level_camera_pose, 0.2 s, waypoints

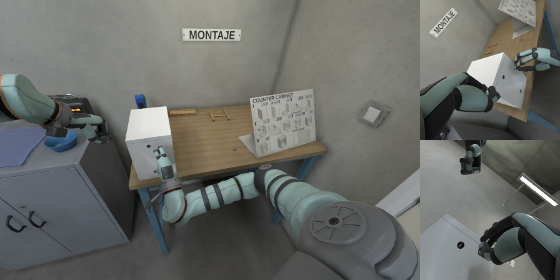R -169 395 425, -44 16 89, 1 -98 18, 7, tips 13 28 104, 21 47 105, 5 49 105. L -297 302 359, 1 100 1, -36 2 -93, 0, tips 29 -54 86, 18 -35 53, 4 -34 54. Base. Head -35 35. Camera 582, 2 61 79, 100 -3 0
R458599356456516589501402518007t500500500i500500500m500500500 L426576340501600501464502407000t500500500i500500500m500500500 B500500500 E500500

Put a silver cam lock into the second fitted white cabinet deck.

R450600358465503594508401506000t501505498i499496499m500498499 Lt500500499i500500501m501500499
